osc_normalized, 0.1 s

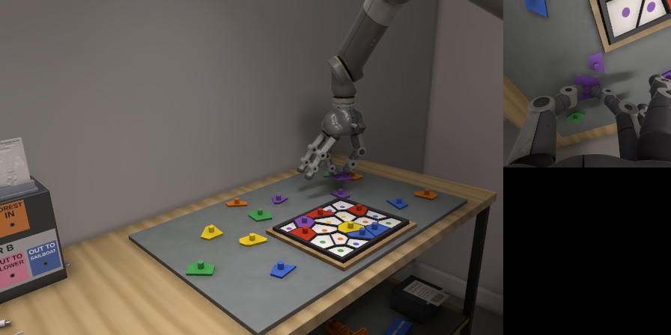R 639 -280 81, 1 0 -100, 61 79 0, 9, tips 0 -18 176, 30 111 167, 0 15 178, -30 110 168. Base. Camera 136 787 487, 58 -75 -32, -80 -60 -4

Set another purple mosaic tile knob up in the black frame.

[-0.043, 0.081, 0.005, 0.000, 0.004, -0.250, 1.00, 0.000, 0.000, 0.000, 0.000, 0.000, 0.000, 0.000, 0.000, 0.000, 0.000, 0.000, 0.000, 0.000, 0.000, 0.000]
